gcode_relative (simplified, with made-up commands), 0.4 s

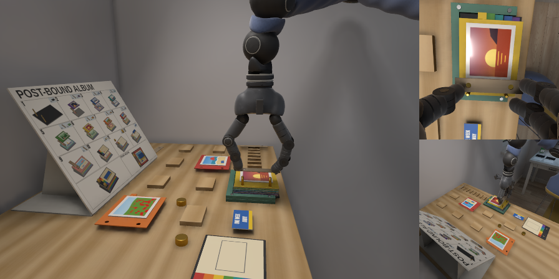R 556 -256 83, -1 0 -100, -94 -35 1, 69, tips 0 -46 177, 15 51 178, -15 40 177. Base. Camera 347 365 295, 46 -85 -23, -88 -48 -1

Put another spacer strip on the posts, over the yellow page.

G91 G1 X-3.3 Y19.4 Z-1.7 A-0.3 B0.4 C-0.5 S54.7
